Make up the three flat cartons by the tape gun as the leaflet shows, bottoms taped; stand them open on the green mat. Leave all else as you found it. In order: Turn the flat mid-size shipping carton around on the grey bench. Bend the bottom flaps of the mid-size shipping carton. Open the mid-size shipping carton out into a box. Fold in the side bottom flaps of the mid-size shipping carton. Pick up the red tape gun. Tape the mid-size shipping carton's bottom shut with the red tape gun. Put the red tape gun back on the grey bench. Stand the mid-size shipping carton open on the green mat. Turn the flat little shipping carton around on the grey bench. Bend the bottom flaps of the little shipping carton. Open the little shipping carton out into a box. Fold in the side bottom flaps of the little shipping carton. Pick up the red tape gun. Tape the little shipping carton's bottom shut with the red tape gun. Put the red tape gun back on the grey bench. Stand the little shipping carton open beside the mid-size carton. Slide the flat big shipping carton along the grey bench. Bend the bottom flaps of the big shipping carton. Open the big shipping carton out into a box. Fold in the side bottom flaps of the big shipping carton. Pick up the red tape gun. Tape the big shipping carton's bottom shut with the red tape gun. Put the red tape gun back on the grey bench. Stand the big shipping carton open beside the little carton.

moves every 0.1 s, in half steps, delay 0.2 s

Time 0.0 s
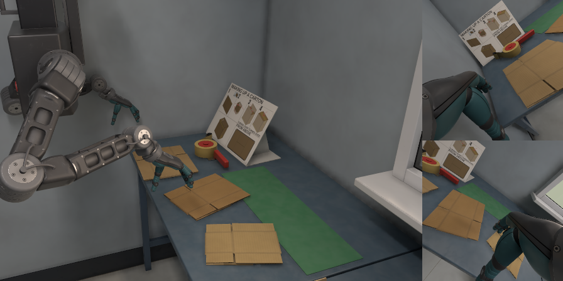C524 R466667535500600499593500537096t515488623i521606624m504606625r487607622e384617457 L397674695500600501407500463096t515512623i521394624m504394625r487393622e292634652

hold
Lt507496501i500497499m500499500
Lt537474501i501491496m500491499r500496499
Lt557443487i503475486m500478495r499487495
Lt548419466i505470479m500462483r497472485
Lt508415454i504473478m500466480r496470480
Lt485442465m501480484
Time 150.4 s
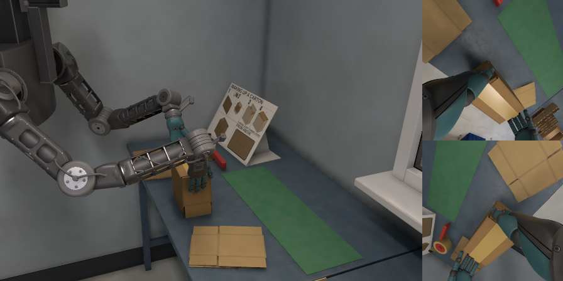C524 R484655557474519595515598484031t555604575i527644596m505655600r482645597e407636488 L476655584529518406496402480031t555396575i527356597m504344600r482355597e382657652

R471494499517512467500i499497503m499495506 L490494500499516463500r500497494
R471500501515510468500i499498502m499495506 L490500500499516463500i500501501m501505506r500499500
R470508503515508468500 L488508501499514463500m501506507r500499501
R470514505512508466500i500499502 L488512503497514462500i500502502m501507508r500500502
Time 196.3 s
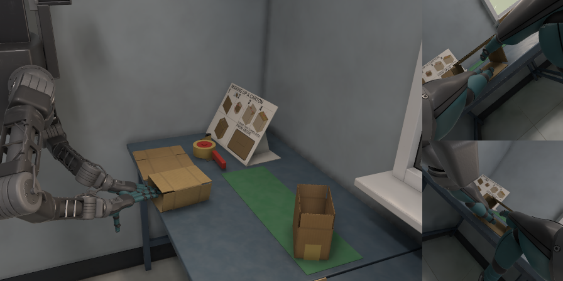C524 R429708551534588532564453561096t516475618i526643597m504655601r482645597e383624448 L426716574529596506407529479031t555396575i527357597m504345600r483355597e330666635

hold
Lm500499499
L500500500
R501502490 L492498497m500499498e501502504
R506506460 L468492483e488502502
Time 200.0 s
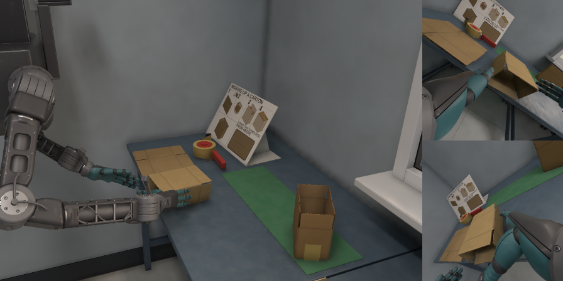C524 R454683546459532585591521536096t516475618i526643597m504654602r482645597e376638457 L416695575561540431435476428029t555396575i527357597m505349605r483355597e298660644

R472548512540516502500 L581476538462492484500e521510457
R483528506524508502500 L545486521479494493500e509506465
R496510501 L515496506e501500482
hold
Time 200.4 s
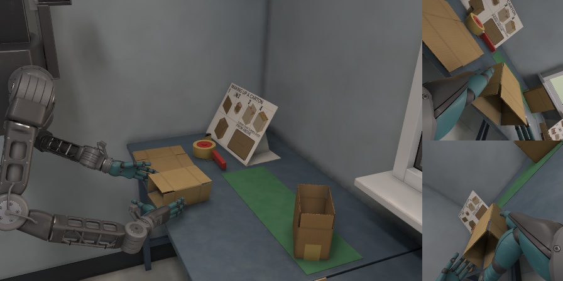C524 R449693549469503595595512530096t516475618i526643597m504654602r482645597e363653475 L434689584568512428435463433029t555396575i527357597m505349605r483355597e305663641

L500500500500500500500
hold
hold
hold
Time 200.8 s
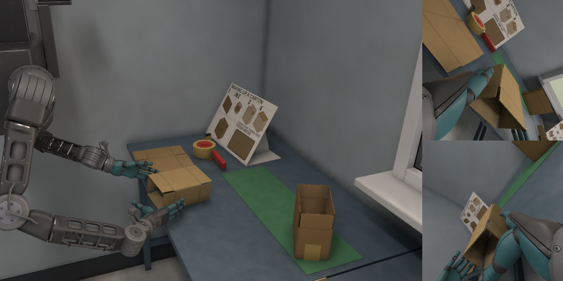C524 R449693549469502595595512530096t516475618i526643597m504654602r482645597e362654477 L435688584568512428436463433029t555396575i527357597m505349605r483355597e305663639

hold
L502500498
L503500496
L503500496
hold
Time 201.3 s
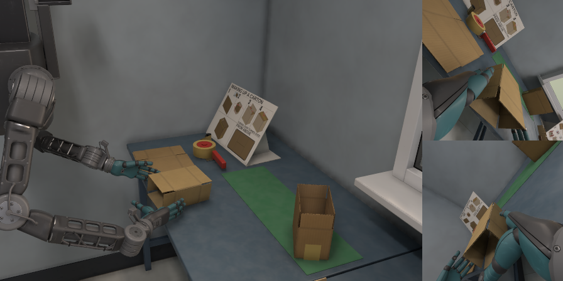C524 R449693549469502595595512530096t516475618i526643597m504654602r482645597e362654477 L435688584568512428436463433029t555396575i527357597m505349605r483355597e305663639

hold
R491500517 L506498485500500498500
R483500532 L513496470501500496500
R481498534 L513496466
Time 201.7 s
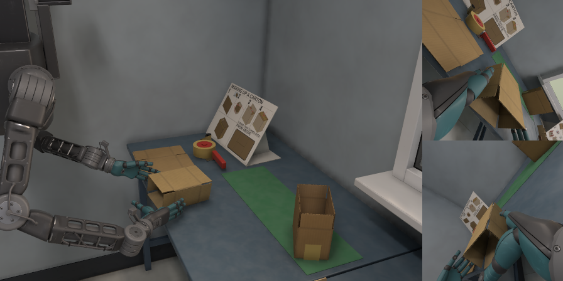C524 R449693549469502595595512530096t516475618i526643597m504654602r482645597e362654477 L435688583568512428436463433029t555396575i527357597m505349605r483355597e305663638

R486498524 L512498475502500498500
R489500521 L509498481m500497497
R491500517i500499501 L508498485500500500500m500498497
R492502511i500497503m500498502 L504500488m500499498
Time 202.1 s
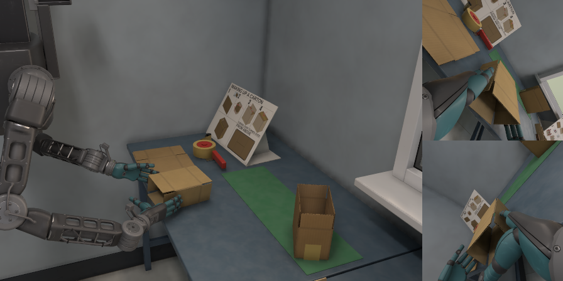C524 R446693555469502595595512530096t516475618i527644596m504654602r482645597e360654479 L438688578569511428435464433029t555396575i527357597m505348604r483355597e307664631

Ri500496504m500496505 Lm500500499
Ri499494506m499493508 Li500501501m500503503r499503503
Ri498494507m499493509 Lm499503503r499504504
Ri498494507m498492509 L501498494m499504505r499504505
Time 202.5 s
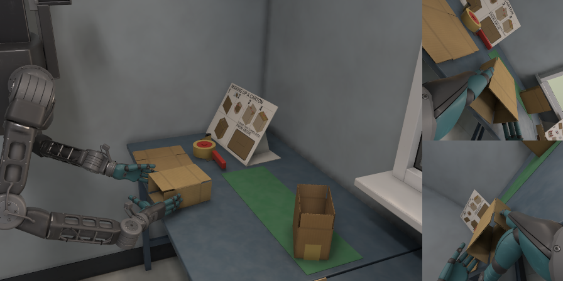C524 R445693557471502596595512529096t516475618i527644595m505655599r482645597e359655480 L438688576569512429436465432032t555396575i527356596m505343598r483353594e308663629

Ri498496505m497491509 Li500501502m499505506
Ri498498503m497497503
Ri499500500m497498501 Li500502503m500503504r500505506
Ri500502498m498499500 Lm500503504
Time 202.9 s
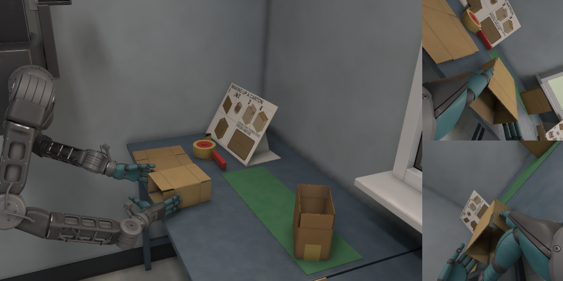C524 R445693557471503596595511528096t516475618i526641600m504653603r482645597e358655480 L439688576570512429437465431032t555396575i527356595m504344598r482353595e308663628

R495500505i501504495 Li500501502m500504505
Ri501503495m500497504 Li500502502m500505506
R497496504499496504500i502503495m500494507r500499501 L503496496i500503503
R502478502496496512500i502503495m501495507r500498502 L506478499493504505500i500504504m500505505e523508548
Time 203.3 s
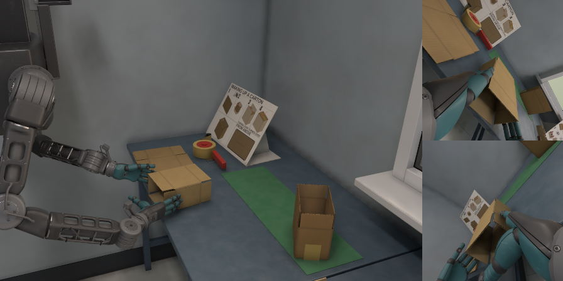C524 R445693557471503596595511528096t516475618i526645595m503655599r482646597e358655480 L438688576570512429437465431031t555396575i527356597m504345600r482355597e308663628

R504454503491496519500i502504495m501494508r499497503 L508456501490506515500i501499498m501504505r501503503
R509436505486496526500m501493509r499497503 L516442502487508520500
R511428506485498532500m501490511r499497503e546436410 L520438501484508524500i501496495m501503503
R514428504485500534500i499496505m500494506r500499502e564424406 L522436499482510526500i500497495m501502502
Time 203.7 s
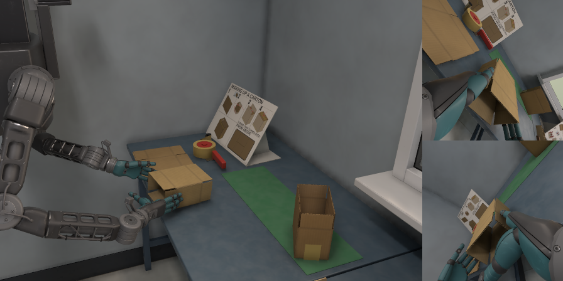C524 R446689557471504596594519527096t516475618i528648592m504656599r482645597e359652475 L439683577569513429438459433027t555396575i526361602m504348603r482356599e311665636

R516430504485502534500i498494508m500498502 L524436500482512526500i500497494r500502502
R519434507485502534500m499498502r501502499 L530440502484514526500
R523438505487504534500m498495505r502503497 L532444503484514524500i500499497r500502502e580490536
R528442504487506534500i499497504m497495506r502504495 L534446503482516524500i500499500e582486532
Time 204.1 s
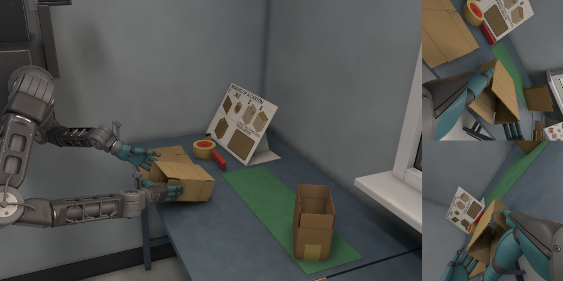C524 R449674557472509596588543521096t516475618i528646594m505655600r482644599e370636456 L443671578563518425446441440029t555396575i527358599m504347602r482356598e324665646

R529448506487506534500i499496505m498493508r500504495 L536452503484516526500e587480537
R531452507487506534500i499496505m499492509r499501498 L538458504484514526500r500501501e591472540
R534456505489506535500i500496504 L542460504484514526500m501504504e586468533
R536460505489506535500i501498501m501493507r499498503e561432509 L542464502484516526500e583466528
